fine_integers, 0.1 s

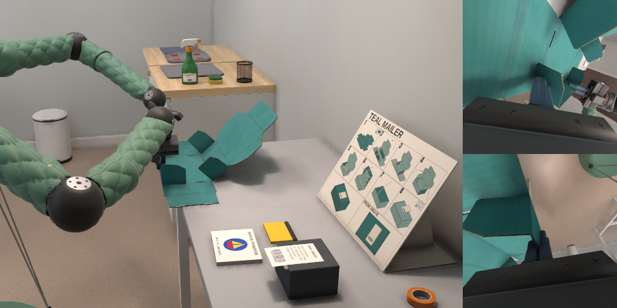R 664 -69 49, 1 50 -87, -100 2 -1, 3. L 706 149 34, 10 -76 -64, 8 -64 77, 0. Base. Camera 535 -1684 700, 21 91 -36, 98 -22 0
66435,-6910,4934,-19087,19416,5008,263,70599,14924,3400,22641,1464,651,0,0,0,0

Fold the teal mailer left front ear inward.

66378,-6979,4885,-19200,19347,5114,0,71325,11088,3411,22708,540,305,0,0,5,7
